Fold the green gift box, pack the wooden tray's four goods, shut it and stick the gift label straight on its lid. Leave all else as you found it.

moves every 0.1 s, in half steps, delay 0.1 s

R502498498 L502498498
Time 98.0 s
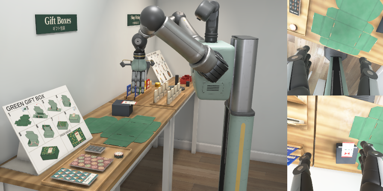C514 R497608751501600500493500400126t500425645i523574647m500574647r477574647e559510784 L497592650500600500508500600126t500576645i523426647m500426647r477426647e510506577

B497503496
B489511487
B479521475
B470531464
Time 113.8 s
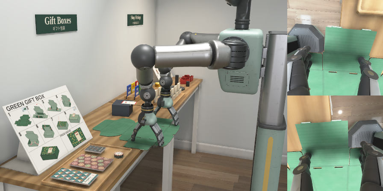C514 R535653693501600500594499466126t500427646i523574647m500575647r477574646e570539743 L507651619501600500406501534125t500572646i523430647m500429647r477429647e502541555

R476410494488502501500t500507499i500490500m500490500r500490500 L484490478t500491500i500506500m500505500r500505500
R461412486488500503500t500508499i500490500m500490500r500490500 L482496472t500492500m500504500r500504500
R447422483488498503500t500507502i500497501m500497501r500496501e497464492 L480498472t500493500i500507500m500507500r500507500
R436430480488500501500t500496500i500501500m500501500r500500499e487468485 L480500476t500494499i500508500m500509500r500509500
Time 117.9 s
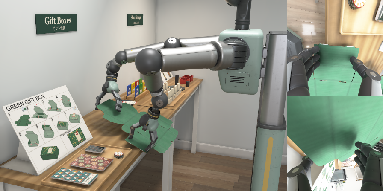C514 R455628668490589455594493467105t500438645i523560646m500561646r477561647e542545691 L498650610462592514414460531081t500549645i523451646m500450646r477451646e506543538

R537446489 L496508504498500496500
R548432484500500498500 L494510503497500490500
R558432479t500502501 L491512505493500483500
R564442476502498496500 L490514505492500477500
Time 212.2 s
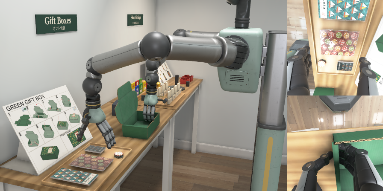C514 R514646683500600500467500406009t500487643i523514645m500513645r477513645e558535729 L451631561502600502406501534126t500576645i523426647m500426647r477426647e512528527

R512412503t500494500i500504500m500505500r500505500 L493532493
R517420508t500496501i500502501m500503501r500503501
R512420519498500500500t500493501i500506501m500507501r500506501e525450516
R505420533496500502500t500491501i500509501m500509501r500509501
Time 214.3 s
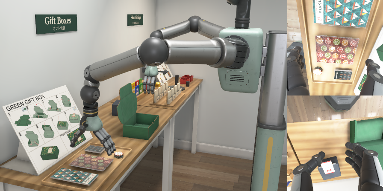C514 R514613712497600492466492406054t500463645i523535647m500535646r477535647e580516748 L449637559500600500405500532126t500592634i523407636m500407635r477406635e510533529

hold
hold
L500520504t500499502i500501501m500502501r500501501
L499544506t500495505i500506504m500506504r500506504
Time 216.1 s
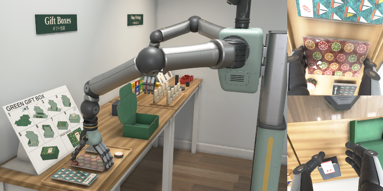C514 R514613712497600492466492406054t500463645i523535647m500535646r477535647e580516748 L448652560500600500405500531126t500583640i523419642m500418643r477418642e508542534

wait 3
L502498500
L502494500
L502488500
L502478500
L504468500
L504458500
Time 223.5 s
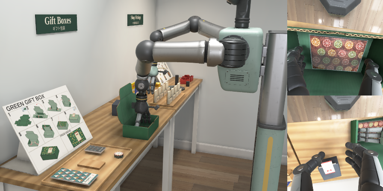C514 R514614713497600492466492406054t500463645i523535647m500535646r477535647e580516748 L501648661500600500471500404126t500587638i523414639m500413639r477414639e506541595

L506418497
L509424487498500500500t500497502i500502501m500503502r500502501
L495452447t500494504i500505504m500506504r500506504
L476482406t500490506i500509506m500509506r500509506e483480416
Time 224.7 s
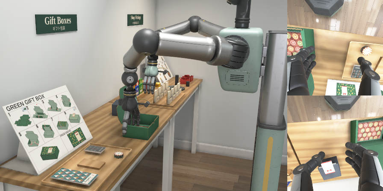C514 R514613713497600492466492406054t500463645i523535647m500535646r477535647e580516748 L485631610500600500470500404113t500572645i523440647m500441647r477441647e504527549

L451500395t500490500i500505500m500505500r500504500e522502434
L447498397t500489500r500503500e521500446
L447498397t500490500i500499500m500499500r500499500e520502454
L443498398t500497500i500502500m500502500r500502500e518502461
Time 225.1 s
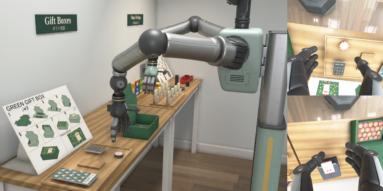C514 R514613713497600492466492406054t500463645i523535647m500535646r477535647e580516748 L473632587500600500470500405097t500561645i523446647m500446647r477446647e509526533

L441498398t500501500i500501500m500501500r500501500e515516465
L441498400t500499500e510518477
L443500398e507512485
L441498400t500494500i500502500m500502500r500502500
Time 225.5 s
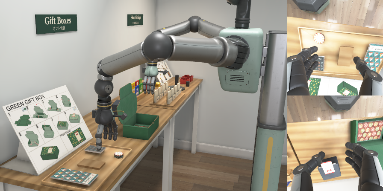C514 R514613712497600492466492406054t500463645i523535647m500535646r477535647e580516748 L460632565500600500470500405095t500559645i523446647m500447647r477446647e513528524

L441498400t500498500i500501500m500501500r500501500e496520504
L441498400498502502500t500498500e491522511
L443502398t500495500i500502500m500502500r500502500
L444504405t500498500i500499500m500499500r500499500
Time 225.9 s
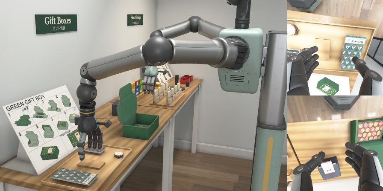C514 R514613712497600492466492406054t500463645i523535647m500535646r477535647e580517748 L446632543500600500469500405091t500556645i523447647m500448647r477447647e513532523

L455512424i500499500r500499500
L469518447i500499500r500499500
L484514472
Le490520517
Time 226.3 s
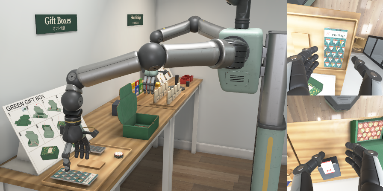C514 R514613712497600492466492406054t500463645i523535647m500535646r477535647e580517748 L437636528500600500469500405089t500554645i523447647m500447647r477447647e509538532

hold
hold
L503516508
L503536514
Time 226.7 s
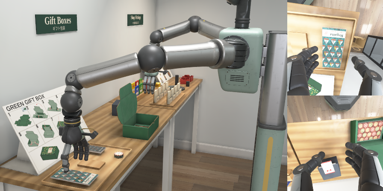C514 R514613712497600492466492406054t500463645i523535647m500535646r477535647e580516748 L437637528500600500469500405089t500554645i523447647m500447647r477447647e508540533

L503548514500502500500
L503546510
L504536504
L504526502500500502500t500498500i500502500m500501500r500501500
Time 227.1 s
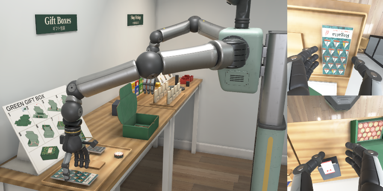C514 R514613712497600492466492406054t500463645i523535647m500535646r477535647e580516748 L437647531501600500468500405089t500554645i523447647m500447647r477447647e507546537

L506512503t500495500i500505500m500505500r500505500
Lt500491500i500508500m500508500r500508500
L504496500t500490500i500510500m500511500r500511500
Lt500499500i500501500m500501500r500501500
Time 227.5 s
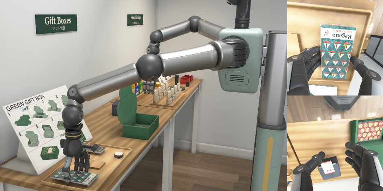C514 R514613712497600492466492406054t500463645i523535647m500535646r477535647e580516748 L437650531500600500469500405079t500549645i523453647m500453647r477452647e507548537

L504498500t500497500i500501500m500501500r500501500
Lt500494500i500502500m500501500r500501500
Lt500492499i500504500m500504500r500504500
Lt500492499i500505500m500505500r500505500
Lt500492500i500506500m500506500r500506500
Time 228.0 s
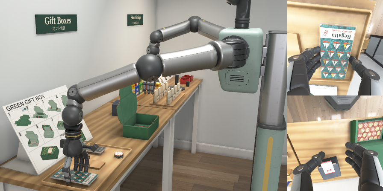C514 R514613712497600492466492406054t500463645i523535647m500535646r477535647e580516748 L437650531500600500468500405072t500546645i523456647m500455647r477455647e507548537

Lt500492500i500507500m500507500r500506500
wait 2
L504492500
L504486500
L504476500
L506468503
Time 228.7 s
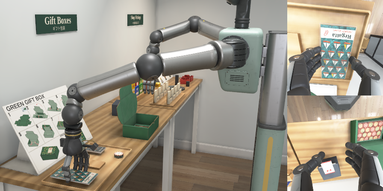C514 R514613712497600492466492406054t500463645i523535647m500535646r477535647e580516748 L436649530500600500468500405072t500546645i523456647m500456647r477456647e507548537

L506460503
L507454507500506500500
L523446530500530500500
L541444560500556498500
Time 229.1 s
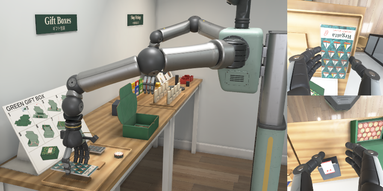C514 R514613712497600492466492406054t500463645i523535647m500535646r477535647e580516748 L437640532500600500464500407072t500546645i523456647m500456647r477456647e508542533

L555458579500570498500
L560478588500572500500e514464479
L562490594500572500500e509476487
L562496596500572498500e502496496
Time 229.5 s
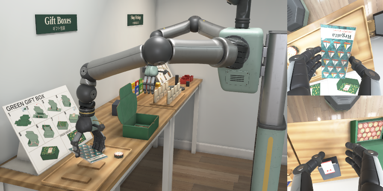C514 R514613712497600492466492406054t500463645i523535647m500535646r477535647e580516748 L448632548499600499422499437072t500546645i523456647m500456647r477456647e513532524

L562498594502572498500e497498506
L560498592502572498500
L560496594502572500500
L560498594500570500500
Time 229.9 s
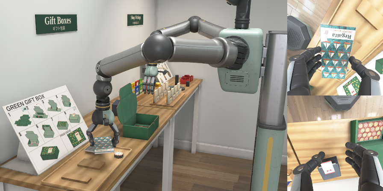C514 R514613712497600492466492406054t500463645i523535647m500535646r477535647e580517748 L461632569499600500401499487072t500546645i523456647m500456647r477456647e514530523

L562498594500562498500
L560498594500548498500
L558498594500526500500
L554496593500508500500e477494556
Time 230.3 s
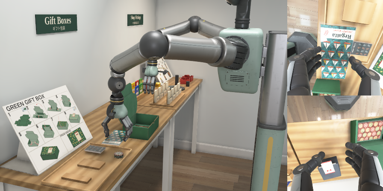C514 R514613713497600492466492406054t500463645i523535647m500535646r477535647e580517748 L474632589499600500404499529072t500546645i523456647m500456647r477456647e510528530

L552496595e476494564
L549496599e475500572
L546498596e477506576
L543498598e481506581
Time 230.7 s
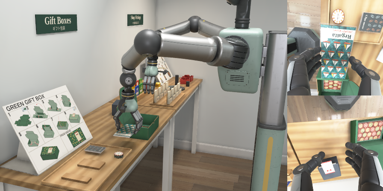C514 R514613713497600492466492406054t500463645i523535647m500535646r477535647e580516748 L485632610499600500405500530072t500546645i523456647m500456647r477456647e505527544

L541498600e486498591
L539496600e491492596
L537494602e497496600
L535496602502500500500
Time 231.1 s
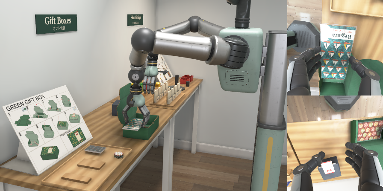C514 R514613713497600492466492406054t500463645i523535647m500535646r477535647e580516748 L494632632500600500405500530072t500546645i523456647m500456647r477456647e502527563

L535496602
L533494597
L529496581
L521496560
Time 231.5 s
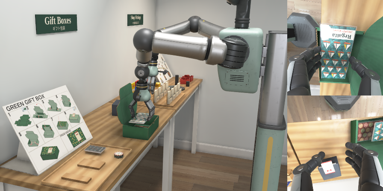C514 R514613713497600492466492406054t500463645i523535647m500535646r477535647e580516748 L502631654500600500405500530072t500546645i523456647m500456647r477456647e503528584

L511498531
hold
L500498496
hold
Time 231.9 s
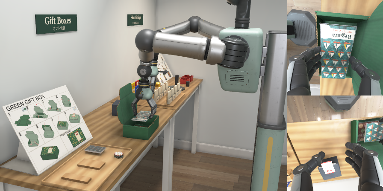C514 R514613713497600492466492406054t500463645i523535647m500535646r477535647e580516748 L504631660500600500405500530072t500546645i523456647m500456647r477456647e505529592

L500502498
L494524497500500502500
L490546497
L492558495
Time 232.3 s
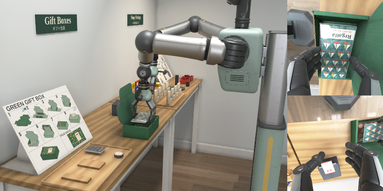C514 R514613713497600492466492406054t500463645i523535647m500535646r477535647e580516748 L503635660499600500405499530072t500546645i523456647m500456647r477456647e505531592

L494558495
L498548496500502500500e503526514
L502536496
L502526498
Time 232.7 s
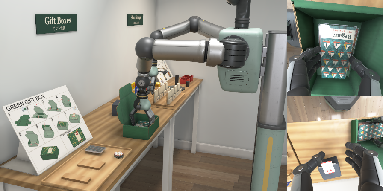C514 R514614713497600492466492406054t500463645i523535647m500535646r477535647e580516748 L502646660500600500405500531072t500546645i523457647m500456647r477456647e506538594

L502520496t500493500i500503500m500503500r500503500
L500512498t500498500i500501500m500501500r500501500
L500504498t500501500i500499500m500499500r500499500
hold
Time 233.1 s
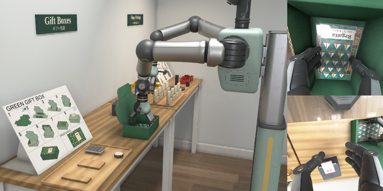C514 R514613713497600492466492406054t500463645i523535647m500535646r477535647e580516748 L502650660500600500405500531073t500547645i523456647m500456647r477456647e506540595

Lt500501500i500499500m500499500r500499500
Lt500501500i500498500m500498500r500498500
Lt500504500i500496500m500496500r500495500
Li500495500r500495500
Lt500505500i500495500r500495500
Li500496500m500497500r500495500
L502496498t500504499i500496499r500496499
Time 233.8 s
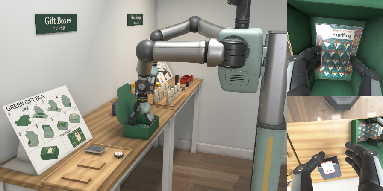C514 R514613713497600492466492406054t500463645i523535647m500535646r477535647e580516748 L502650660499600500405499531079t500549646i523453647m500453647r477453647e506540595

L502484498m500497500
L502468498
L502446498m500499499
L502430496i500499500m500501500r500499500
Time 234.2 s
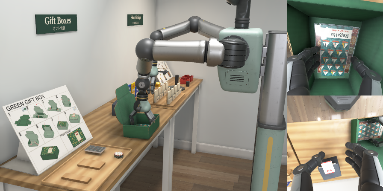C514 R514613713497600492466492406054t500463645i523535647m500535646r477535647e580516748 L502647660500600500405500531084t500552645i523450647m500451647r477450647e506538595

L506420497t500499500i500501500r500501500
L509424487500496500500t500497500i500502500m500501500
L495450449500476500500t500494500i500505500m500504500r500505500
L476482407500456498500i500505500r500505500e482490410
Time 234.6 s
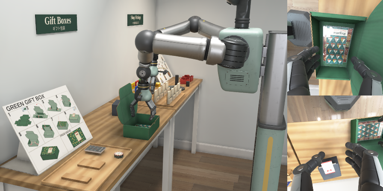C514 R514613713497600492466492406054t500463645i523535647m500535646r477535647e580516748 L503631659499600500405499530083t500552645i523450646m500451647r477450647e505529591

L466498387500448498500i500505500m500504500r500505500
L464500384500446500500i500505500m500504500r500505500
L466500388500446500500t500498500
L464500390500446500500t500498500
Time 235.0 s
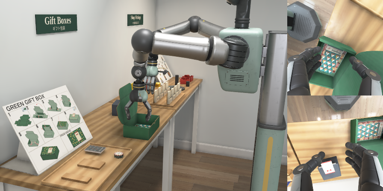C514 R514613713497600492466492406054t500463645i523535647m500535646r477535647e580516748 L495629637499600500400499494074t500547645i523456646m500456647r477455647e502528569

L458500392500446500500t500497500e510506409
L449498397498446500500t500498500i500502500m500502500r500502500e513502421
L436498406498446500500t500499500i500501500m500501500r500501500e514504437
L425500415500446500500t500498500e512506455
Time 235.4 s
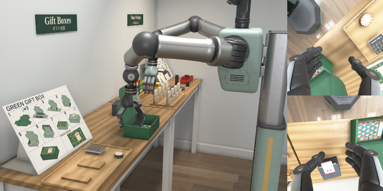C514 R514613713497600492466492406054t500463645i523535647m500535646r477535647e580516748 L485629614499600500411499454070t500545645i523458646m500458647r477458647e504529548

L412500426500446500500i500499500
L403498439500448502500
L398504451498446502500
L399514457498448502500
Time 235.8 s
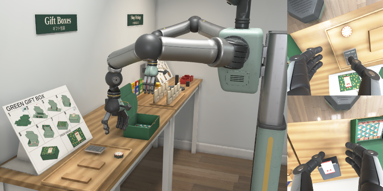C514 R514613713497600492466492406054t500463645i523535647m500535646r477535647e580517748 L466629598500600500437500423068t500544645i523458646m500458647r477458647e506531541

L424526469500458502500
L456534480500468502500
L481524492500482502500
hold
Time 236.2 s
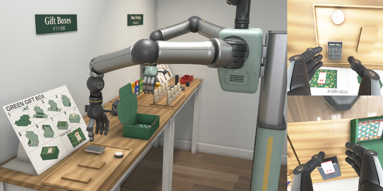C514 R514614713497600492466492406054t500463645i523535647m500535646r477535647e580517748 L449635591500600500466500406068t500544645i523458646m500458647r477458647e504536547

hold
hold
hold
L502498498
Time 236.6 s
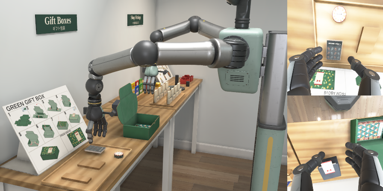C514 R514613713497600492466492406054t500463645i523535647m500535646r477535647e580517748 L448636591500600500468500405068t500544645i523458646m500458647r477458647e503537548

L502508500
L502528504
L501544506
L500548504
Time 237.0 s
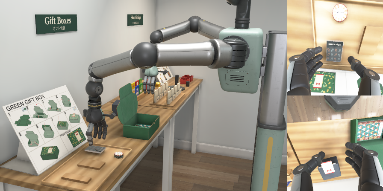C514 R514613713497600492466492406054t500463645i523535647m500535646r477535647e580517748 L448640592500600500468500405068t500544645i523458646m500458647r477458647e503539549

L500542502
L502534500
L502520500t500496500i500504500m500503500r500503500
L502508500500502500500t500493500i500507500m500507500r500507500
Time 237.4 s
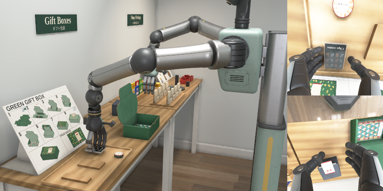C514 R514613713497600492466492406054t500463645i523535647m500535646r477535647e580517748 L448649592500600500468500405068t500544645i523458646m500458647r477458647e503545552

Lt500490500i500510500m500510500r500510500
Lt500498500i500501500m500501500r500501500
Lt500495500i500503500m500502500r500502500
Lt500498500i500502500m500503500r500502500
Lt500495500i500505500m500505500r500505500
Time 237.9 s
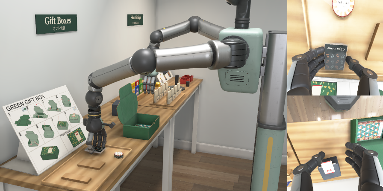C514 R514613713497600492466492406054t500463645i523535647m500535646r477535647e580517748 L448650592500600500467500406055t500537645i523464646m500464647r477464647e503545553

Lt500499500i500501500m500501500r500501500
Lt500496500i500501500m500501500r500501500
Lt500492498i500502499m500502499r500502499
Lt500490498i500503499m500504499r500503499
Lt500491498i500504499r500504499
Lt500491498i500505499m500505499r500505499
hold
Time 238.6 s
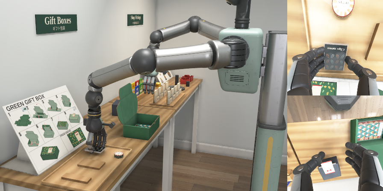C514 R514613713497600492466492406054t500463645i523535647m500535646r477535647e580517748 L448650592500600500467500406050t500534645i523466646m500466647r477466646e503545553

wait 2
L504494500
L504490500
L502482500
L502474500e497484506
L504464500e498478502
